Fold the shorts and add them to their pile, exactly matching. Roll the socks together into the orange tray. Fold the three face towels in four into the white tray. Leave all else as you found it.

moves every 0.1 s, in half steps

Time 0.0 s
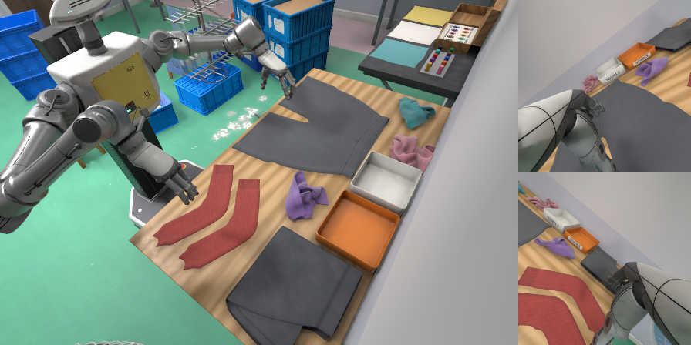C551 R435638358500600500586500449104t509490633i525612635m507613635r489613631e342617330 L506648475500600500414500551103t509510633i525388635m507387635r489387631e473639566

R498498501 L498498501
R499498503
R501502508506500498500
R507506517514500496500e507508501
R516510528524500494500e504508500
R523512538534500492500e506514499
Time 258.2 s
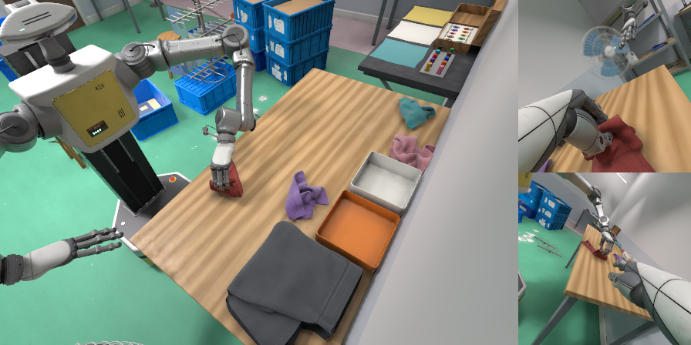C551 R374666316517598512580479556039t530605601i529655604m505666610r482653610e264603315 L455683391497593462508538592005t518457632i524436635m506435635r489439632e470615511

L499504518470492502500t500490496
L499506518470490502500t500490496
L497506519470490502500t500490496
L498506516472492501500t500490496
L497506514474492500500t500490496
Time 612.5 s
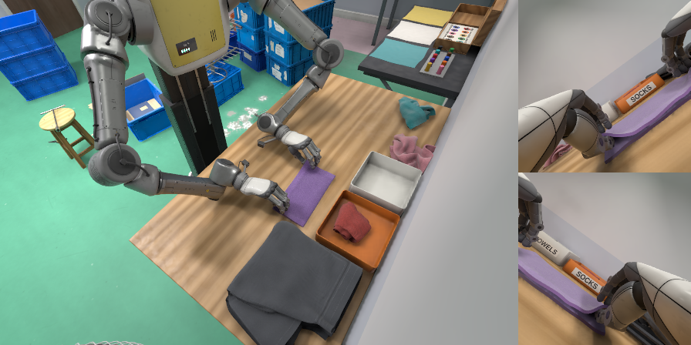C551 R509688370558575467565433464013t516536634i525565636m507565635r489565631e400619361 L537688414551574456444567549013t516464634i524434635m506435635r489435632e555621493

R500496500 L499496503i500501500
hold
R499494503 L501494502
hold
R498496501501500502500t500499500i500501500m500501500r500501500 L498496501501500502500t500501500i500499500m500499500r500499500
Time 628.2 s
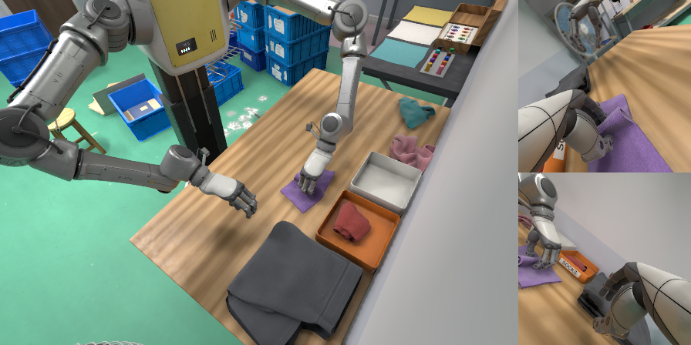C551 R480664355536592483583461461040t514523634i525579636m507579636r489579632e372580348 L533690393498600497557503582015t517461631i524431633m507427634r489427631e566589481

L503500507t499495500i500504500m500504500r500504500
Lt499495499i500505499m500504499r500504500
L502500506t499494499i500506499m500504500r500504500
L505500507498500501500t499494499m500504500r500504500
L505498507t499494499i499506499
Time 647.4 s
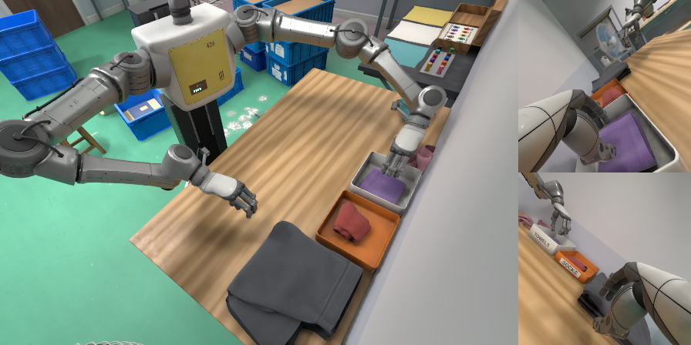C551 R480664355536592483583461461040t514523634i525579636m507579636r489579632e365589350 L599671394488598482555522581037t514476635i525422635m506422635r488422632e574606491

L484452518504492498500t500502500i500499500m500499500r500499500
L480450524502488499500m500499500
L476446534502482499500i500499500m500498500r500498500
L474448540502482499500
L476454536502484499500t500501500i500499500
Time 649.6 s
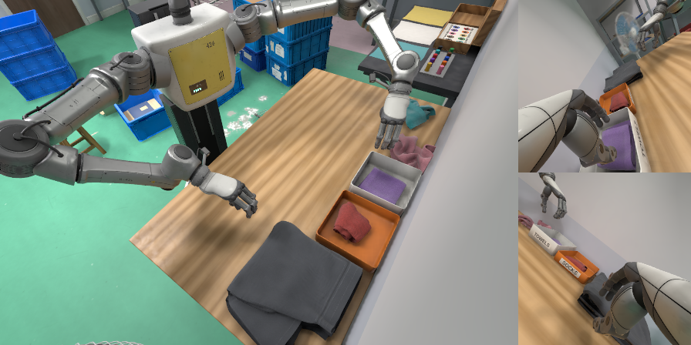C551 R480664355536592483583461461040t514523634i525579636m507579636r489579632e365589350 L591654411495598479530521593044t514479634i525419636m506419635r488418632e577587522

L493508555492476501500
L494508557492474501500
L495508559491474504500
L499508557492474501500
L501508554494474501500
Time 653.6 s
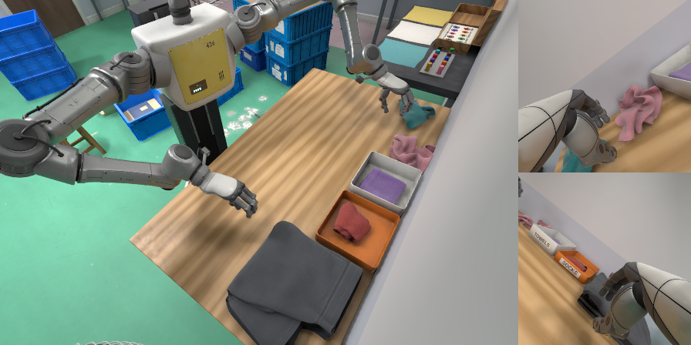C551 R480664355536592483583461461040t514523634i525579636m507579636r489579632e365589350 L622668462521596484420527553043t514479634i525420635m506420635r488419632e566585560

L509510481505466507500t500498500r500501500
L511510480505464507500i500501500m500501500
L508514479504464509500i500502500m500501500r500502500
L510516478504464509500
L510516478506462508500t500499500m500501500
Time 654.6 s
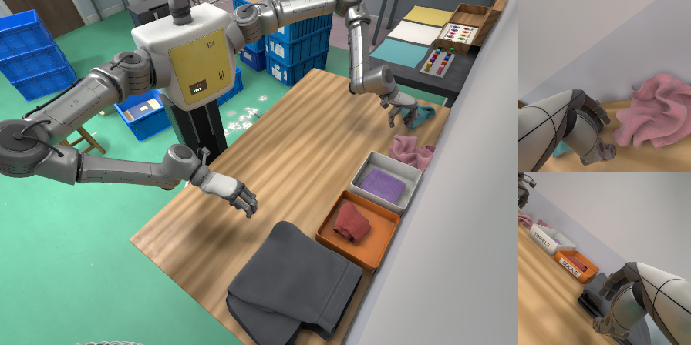C551 R480664355536592483583461461040t514523634i525579636m507579636r489579632e365589350 L628677453510599500401510499037t514476635i525423635m506423635r488422632e576589532

L507516491502480504500
L504518494502484504500
L503520497502488504500
L501522497500490504500
L501524497499490503500
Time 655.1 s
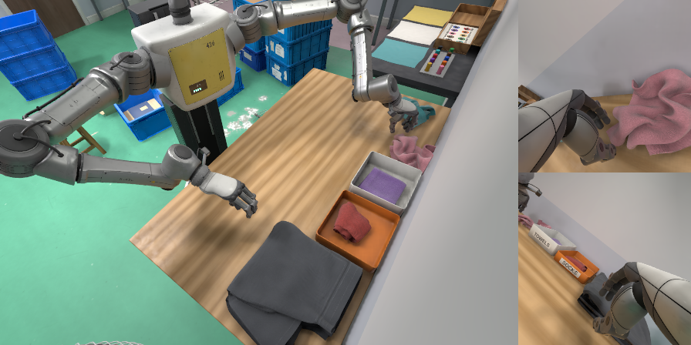C551 R480664355536592483583461461040t514523634i525579636m507579636r489579632e365589350 L629683451506600502401506487036t514476635i525423635m506423635r488422632e577592524

L501524497499492503500
L502524499499492503500
L502524499499492503500
L500522500499494503500
L500516500499496503500
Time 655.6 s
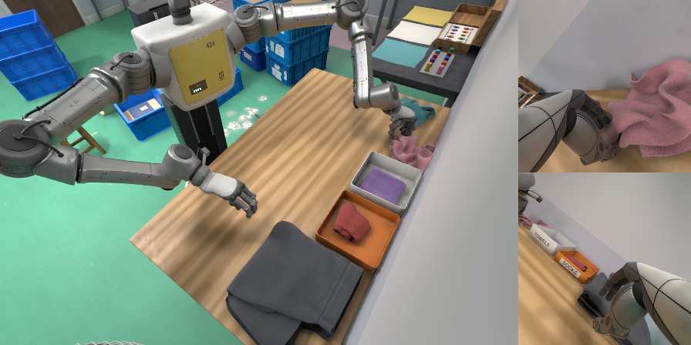C551 R480664355536592483583461461040t514523634i525579636m507579636r489579632e365589350 L630690451503600501402503480036t514476635i525423635m506423635r488422632e577596520

L499510498
L497506499500498500500
hold
hold
L499498503
Li499501500
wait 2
L499500503
hold
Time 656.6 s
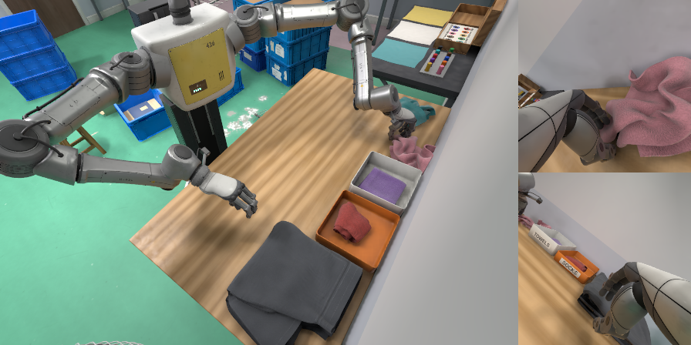C551 R480664355536592483583461461040t514523634i525579636m507579636r489579632e365589350 L630691451503600501402503478036t514476635i524424635m506423635r488422632e578597519

hold
Li501500500
hold
Lt500498500r500503500
Lt501493499i500503500m500501500r500507500
Lt500498500i500501500r500502500
Lt500498500i500503500m500504500r500502500
Lt500496499m500501500r500503500
Lt501488497i499507498m500503499
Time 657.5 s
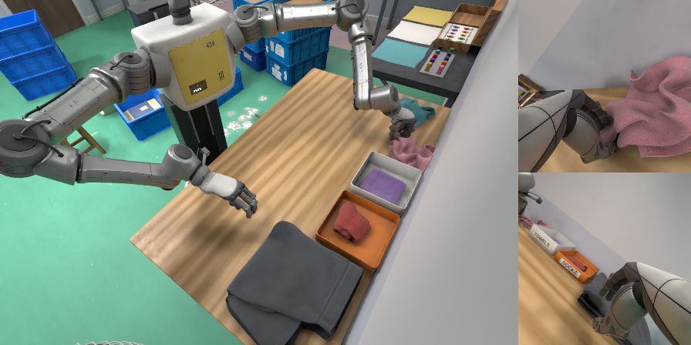C551 R480664355536592483583461461040t514523634i525579636m507579636r489579632e365589350 L630691451503600501402503478028t515471634i525426635m506426635r488428632e578597519

Lt502482495i499510497m500504498r500503500
L498498501501500497500t501486496i499508498m500504499
Lt500492498m500503500r500501500
Lt499497499i500503500m500502500r500502500
Lt499497500i500504500m500503500r500503500
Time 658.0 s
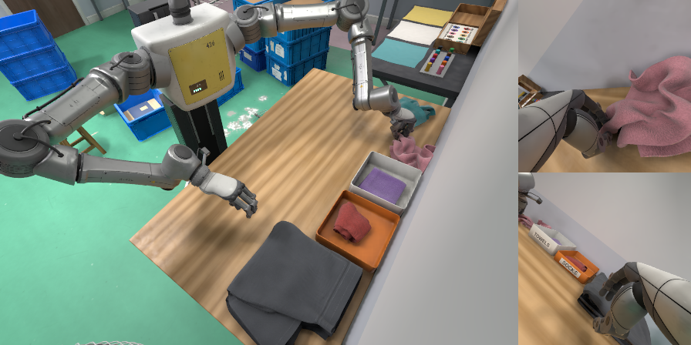C551 R480664355536592483583461461040t514523634i525579636m507579636r489579632e365589350 L630691451504600502402504478006t518455630i524435634m506431634r488432632e578597519

L498498501499500498500t499496499
Lt499495499i499504499m500503500r500503500
Lt499494498i499505498m500503499r500503500
Lt499494498i499506498
Lt499494498
L499498503502500499500t499494499m500502500
Lt499494498
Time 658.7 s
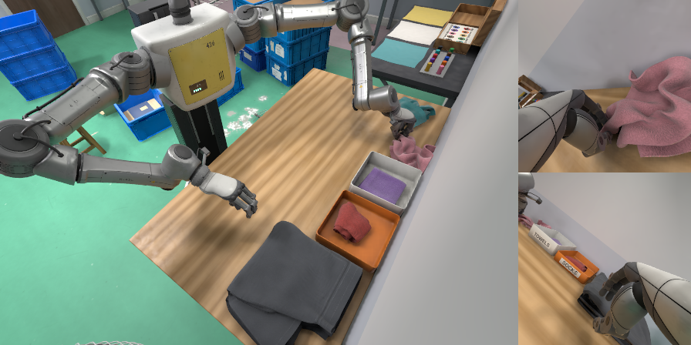C551 R480664355536592483583461461040t514523634i525579636m507579636r489579632e365589350 L630691451505600502403505478003t518454631i524436634m506433634r489436632e578597519

L498498501t500494498m500503500r500501500
Lt500493497i500507498r500502500
Lt500493498m500503499
Lt500493498m500503499
Lt500493498i499507498
Lt500493497i499508498m500504499r500501500
Lt500493497
R498496501 L498496501t500492497e499492494
R498486501e504490498 L498486501t500492497e499484494
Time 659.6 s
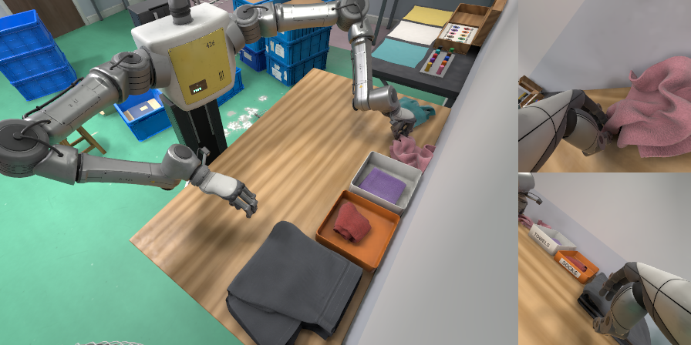C551 R480664355536592483583461461040t514523634i525579636m507579636r489579632e365589350 L630691451505600502403505478002t518455632i525436635m506435635r489439632e578597519

R498470501e504474498 L498470501t500491497e499474494
R499456503e504460498 L498456501t500491497e500462496
R499446503e502452499 L497446503t500491497i499508498r500501500e499454498
R498444501e502450499 L499442503t500491497m500504499e499452498
R498446501e502452499 L498444501t500491496i499509497e500454496
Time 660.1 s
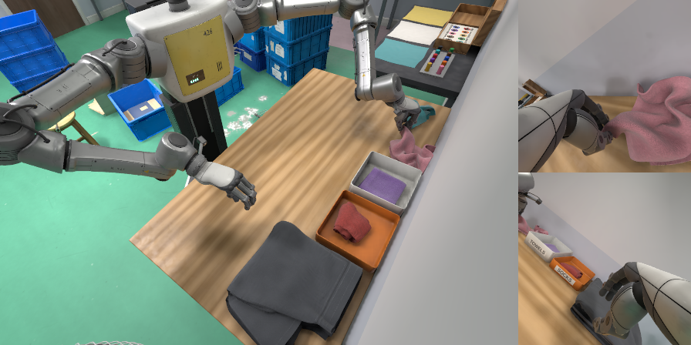C551 R480653355536592483583461461040t514523634i525579636m507579636r489579632e365579350 L630680451505600502403505478002t518455632i525437635m506435635r489440632e578586519

R498450501e504454498 L498448501t500490497r500501500e499454494
R498450501e504454498 L498450501t500490496m500505498e499454494
R498452501e504454498 L498452501t500490496e499456494
R497454503e506456498 L498452501t500490496e500458496
R497454503e506456498 L498452501t500490496e500458496
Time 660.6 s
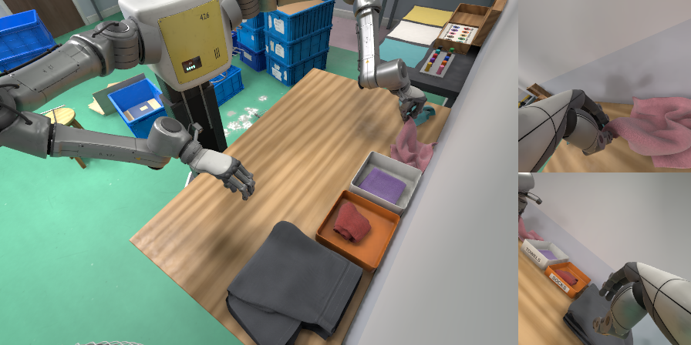C551 R480639355536592483583461461040t514523634i525579636m507579636r489579632e364566350 L630666451505600502403505478002t518454632i525437635m507435635r489441632e578574519

R499452503e506456498 L498452501t500490496e499456494
R498458501e507458497 L498458501t500490496e500458491
R498470501e507468497 L498468501t500490496e500466491
R498484501 Lt500490496e500486491
Lt500490496
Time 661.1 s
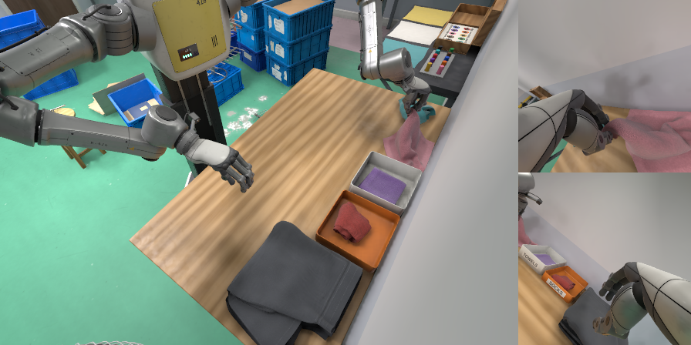C551 R480632355536592483583461461040t514523634i525579636m507579636r489579632e365557350 L630659451505600502403505478002t518454632i525437635m507435635r489441632e578564518

Lt500490496
L499496503t500490496
Lt500490496
Lt500490496
Lt500490496
Lt500490496
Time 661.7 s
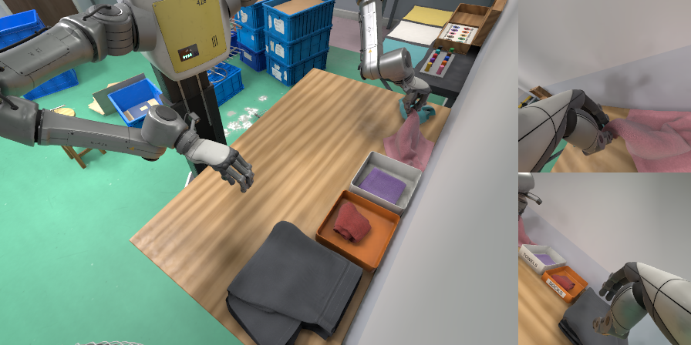C551 R480631355536592483583461461040t514523634i525579636m507579636r489579632e365557350 L630659451505600502403505478002t518454632i525437635m507435635r489441632e578564519

L496492502t500490496
R499498503504500500500 L490482502499502498500t500490496
R499496503509500500500t500499500i500501500m500501500 L486468502499504498500t500490496
R501496502511500500500 L481458502499504498500t500490496
R501496502513500499500r500501500 L477450501500506500500t500490496
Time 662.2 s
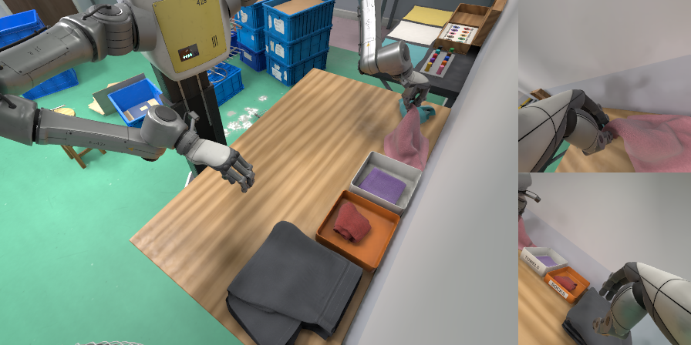C551 R481631355535593488583463459041t514522634i525579636m507579636r489579632e365556350 L628654451506600502402506480002t518454632i525437635m507435635r489441632e577561521

R501496502513500499500 L476446504500506500500t500490496
R503494501514500498500t500499500 L473442503500506500500t500490496e495462518
R503494503516500497500 L470438502498506501500t500490496
R502496504516500497500i500501500m500501500 L468436503500506500500t500490496
R502496504516500497500 L468438503500508500500t500490496
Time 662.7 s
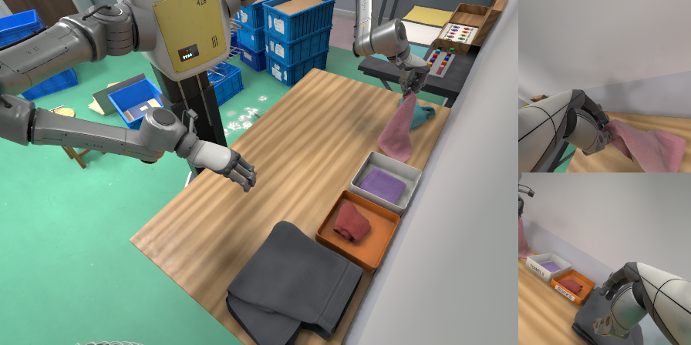C551 R482631356537593502583468454042t514522634i525580636m507580636r489580632e363556350 L620637451507600501401507486002t518454632i525437635m507435635r489441632e576553528

R503496503516500497500t500499500r500501500 L468440501500508500500t500490496
R503496503517500499500 L467442499500508500500t500490496
R503496503516502497500m500501500 L465446500500508500500t500490496
R503496501518502497500 L464448498500508500500t500490496
R503496503518502497500t500499500i500501500r500501500 L462450497500508500500t500490496e492474508
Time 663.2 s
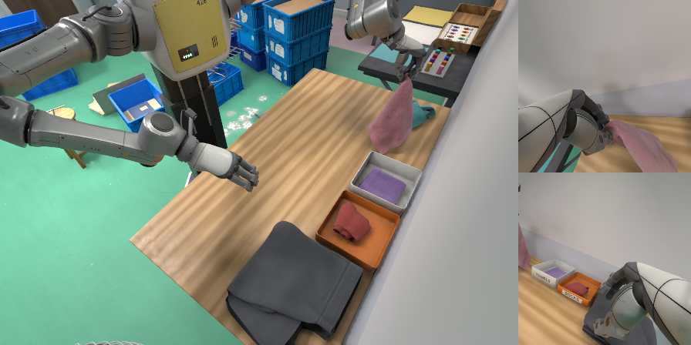C551 R483630357539591516582474449044t514521634i525580636m507581636r489581632e363557350 L612623451507600500400507494002t518454632i525437635m507436635r489441632e574546534

R504498505518502497500 L456448495499508498500t500490496
R507498506517502495500 L454448494499510498500t500490496
R506496504517502495500 L450448491500510500500t500490496
R505498507519502494500m500501500 L450450489500510500500t500490496
R505498507519504494500 L449452487502510499500t500490496
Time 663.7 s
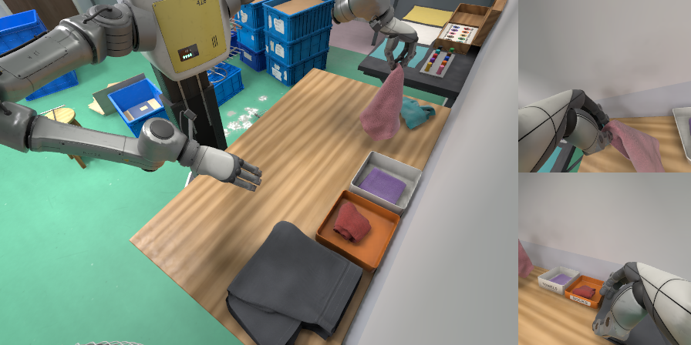C551 R485630359543585530580480443045t514520634i525581636m507582636r489582632e362560350 L600611448509600498400509502001t518454632i525437635m507436635r489441632e571541537

R507498506519504494500t500499500i500501500r500501500 L450454485502510499500t500490496
R506498504517504495500 L451458482500510500500t500490496
R505498507517504495500 L452464479500510500500t500490496
R505500507517504493500 L454470479501510502500t500490496e497478477
R505500507515502494500 L455474476501510502500t500490496e499480477
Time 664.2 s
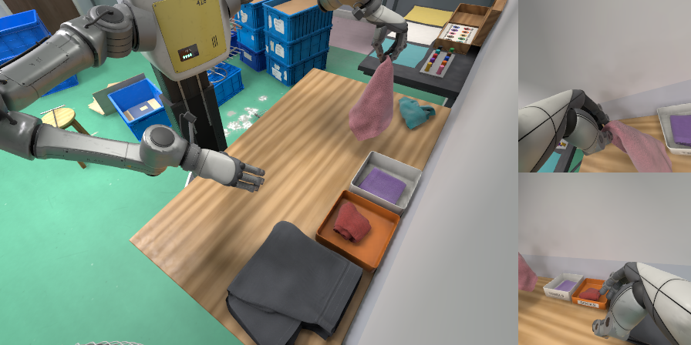C551 R488629360548577542577486438047t513519634i525582636m507582636r489583632e361566350 L588601443509600498401509511001t518454632i525437635m507436635r489441632e571536535

R505500507515502494500 L456478473500510500500t500490496
R506500508515504494500t500499500m500501500 L455482467500510500500t500490496
R506500508515504494500 L456484463500512500500t500490496
R505500507513504494500 L454484459500512500500t500490496
R505500507515504494500 L453486457500512500500t500490496
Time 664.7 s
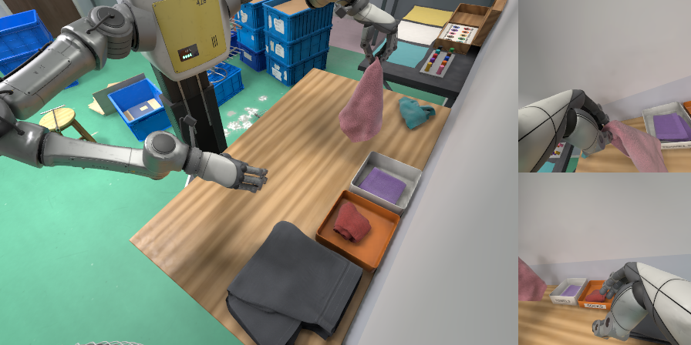C551 R489629362553569549575490434048t513519634i525582636m507583636r489583632e360573351 L576597433509600498403509521001t518454632i525437635m507436635r489441632e571533526

R505500507515504494500 L450486454498512501500t500490496e497484447
R505500507515504494500 L448486451498512501500t500490496
R505500507513506494500i500501500r500501500 L450488450500512500500t500490496
R506500508512506493500 L452488449500512500500t500490496
R506500508512504493500 L453490451500512500500t500490496
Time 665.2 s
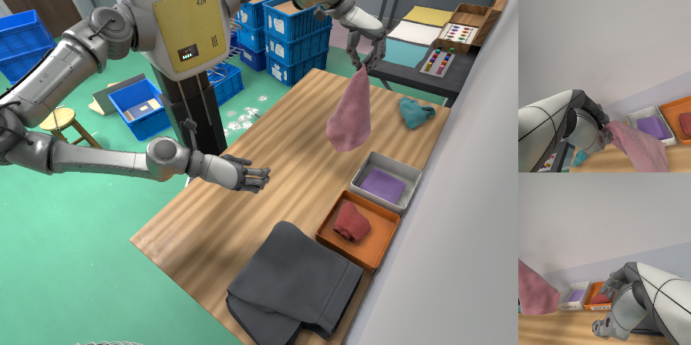C551 R491629364559559555571494430048t513519634i525583636m507583636r489584632e358581352 L564595419509600497405509531001t518454632i525437635m507436635r489441632e570530512

R505500507513504494500 L453490453498510501500t500490496
R505500507511504495500 L456490454498510501500t500490496
R505500507511504495500 L459490457500510500500t500490496e489490448
R505500507508504494500 L464492461500510500500t500490496e486490452
R503498507507502495500 L468492466498508501500t500490496
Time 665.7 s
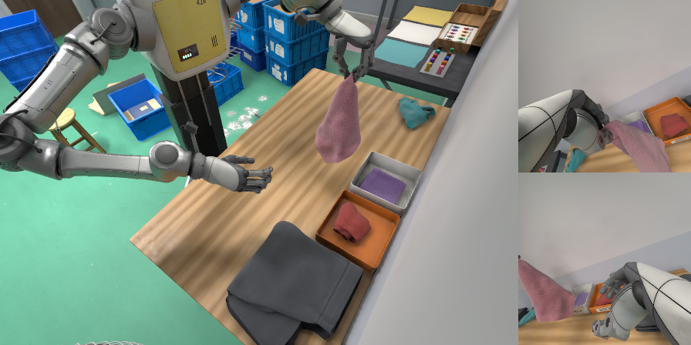C551 R493629364563552558569498428048t513519634i525583636m507583636r489584632e358588353 L554593408508600496408509539001t518454632i525437635m507436635r489441632e567528499

R503500507507502497500 L472494471498506501500t500490496
R503498507507502497500 L477492477498506501500t500490496
R502500506 L483494486t500490496
L491496493500502500500t500490496
L496498502t500490496
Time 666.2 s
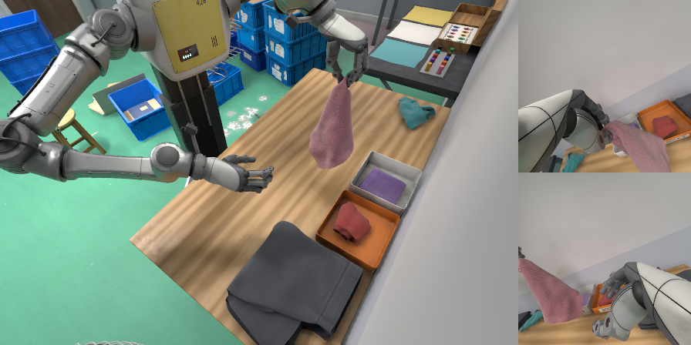C551 R494630365564548560568500427048t513519634i525583636m507583636r489584632e357592354 L549592402508600496410509542001t518454632i525437635m507436635r489441632e565527492

Lt500490496
Lt500490496
Lt500490496
Lt500490496
L502498504t500490496
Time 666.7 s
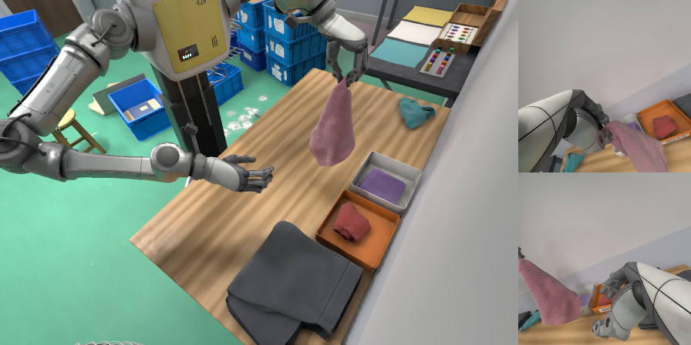C551 R494630365564548560568500427048t513519634i525583636m507583636r489584632e357592354 L549592402508600496410509542001t518454632i525437635m507436635r489441632e565527493

Lt500490496
Lt500490496
Lt500490496
Lt500490496
Lt500490496
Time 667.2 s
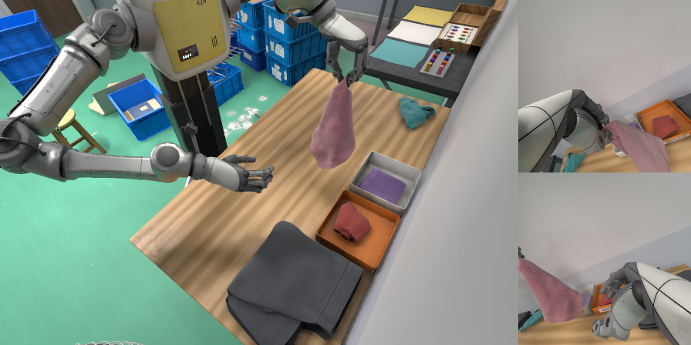C551 R494630365564548560568500427048t513519634i525583636m507583636r489584632e357592354 L549592402508600496410509542001t518454632i525437635m507436635r489441632e566527493

Lt500490496
Lt500490496
Lt500490496
Lt500490496
Lt500490496
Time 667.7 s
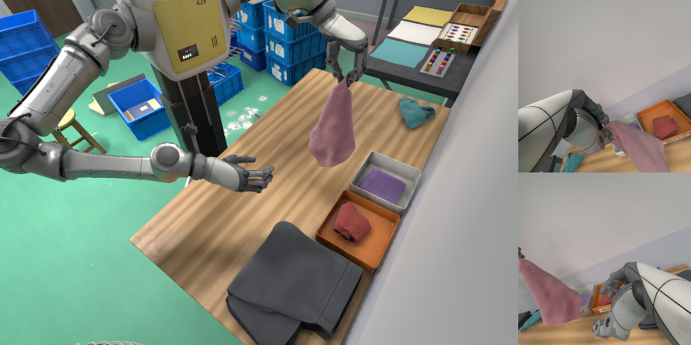C551 R494630365564548560568500427048t513519634i525583636m507583636r489584632e357592354 L549592402508600496410509542001t518454632i525437635m507436635r489441632e566527493

Lt500490496
Lt500490496
Lt500490496
Lt500490496
Lt500490496
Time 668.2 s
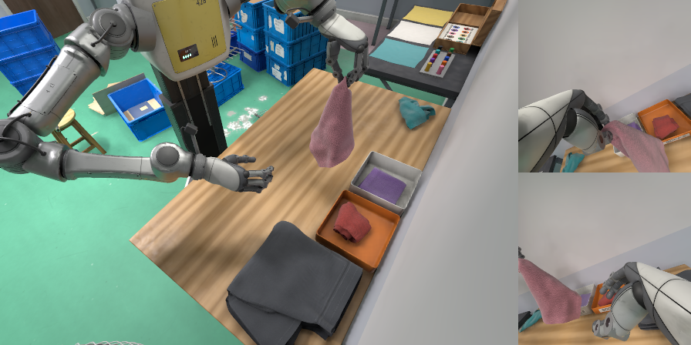C551 R494630365564548560568500427048t513519634i525583636m507583636r489584632e357592354 L549592402508600496410509542001t518454632i525437635m507436635r489441632e566527493

Lt500490496
Lt500490496
Lt500490496
Lt500490496
Lt500490496
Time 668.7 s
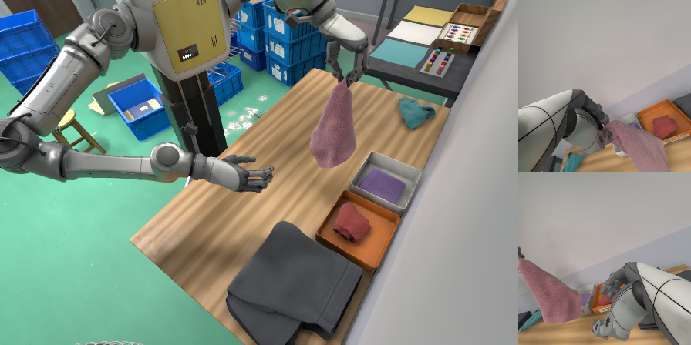C551 R494630365564548560568500427048t513519634i525583636m507583636r489584632e357592354 L549592402508600496410509542001t518454632i525437635m507436635r489441632e566527493

Lt500490496
Lt500490496
Lt500490496
Lt500490496
Lt500490496
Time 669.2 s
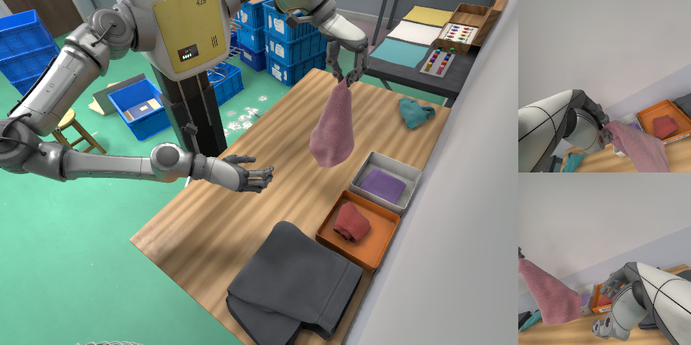C551 R494630365564548560568500427048t513519634i525583636m507583636r489584632e357592354 L549592402508600496410509542001t518454632i525437635m507436635r489441632e566527493

Lt500490496
Lt500490496
Lt500490496
Lt500490496
Lt500490496
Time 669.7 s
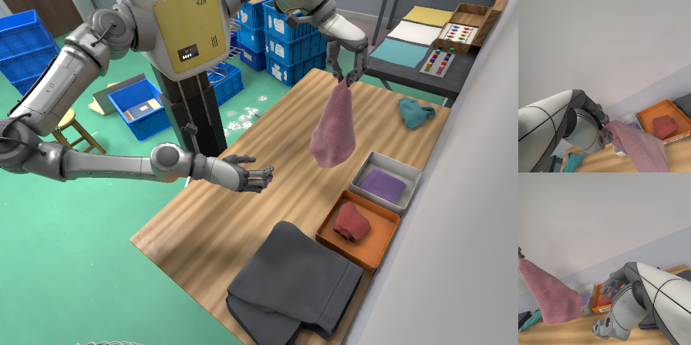C551 R494630365564548560568500427048t513519634i525583636m507583636r489584632e357592354 L549592402508600496410509542001t518454632i525437635m507436635r489441632e566527493

Lt500490496
Lt500490496
Lt500490496
Lt500490496
Lt500490496
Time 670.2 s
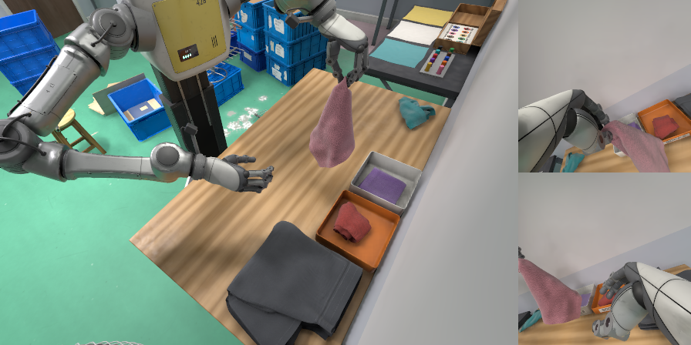C551 R494630365564548560568500427048t513519634i525583636m507583636r489584632e357592354 L549592402508600496410509542001t518454632i525437635m507436635r489441632e566527493

Lt500490496
Lt500490496
Lt500490496
Lt500490496
Lt500490496
Lt500490496
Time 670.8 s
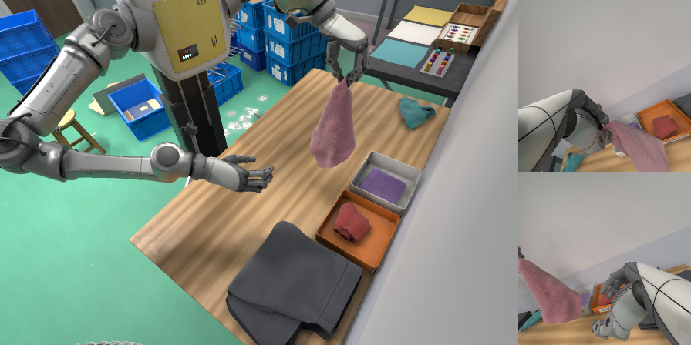C551 R494630365564548560568500427048t513519634i525583636m507583636r489584632e357592354 L549592402508600496410509542001t518454632i525437635m507436635r489441632e566527493

Lt500490496
Lt500490496
Lt500490496
Lt500490496
Lt500490496
Lt500490496
Lt500490496
Lt500490496
Lt500490496
R501500506502502499500 L502500504501496502500t500490496
R503500507 L502500506501490502500t500490496
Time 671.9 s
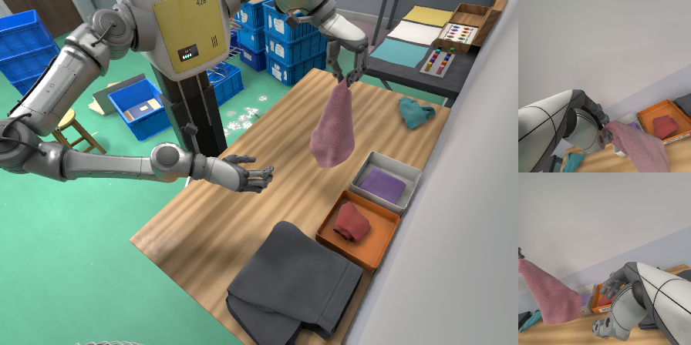C551 R494630365565548560568500427048t513519634i525583636m507583636r489584632e357592354 L549592402508600496410509542001t518454632i525437635m507436635r489441632e565527493

R505502511 L503498507502486504500t500490496
R505502511499500498500 L504496509502484504500t500490496
R504502514501502497500 L504498509502482506500t500490496
R504500514 L504500509502480506500t500490496
R506500515501502497500 L504498509502478506500t500490496
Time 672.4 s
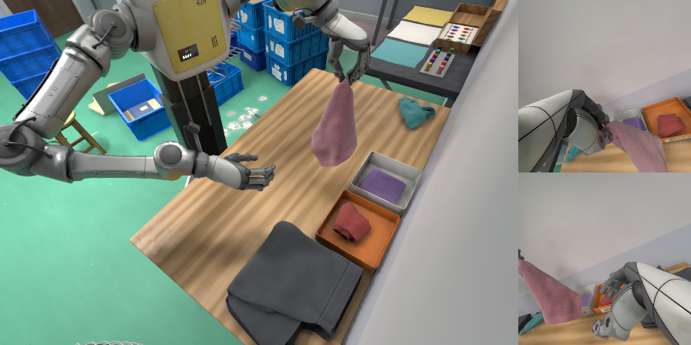C551 R495630368566546559567500426048t513519634i525583636m507583636r489584632e358596355 L550592404504600499404504527001t518454632i525437635m507436635r489441632e565527490

R507502517501502497500 L507498510502476506500t500490496
R507504517501502497500 L507498510502474506500t500490496
R508502518501502497500 L505500511502474506500t500490496e491494484
R508502518503502497500 L505500511503474507500t500490496
R507502517504504498500i499499500m500499500r500499500 L507498512503472507500t500490496
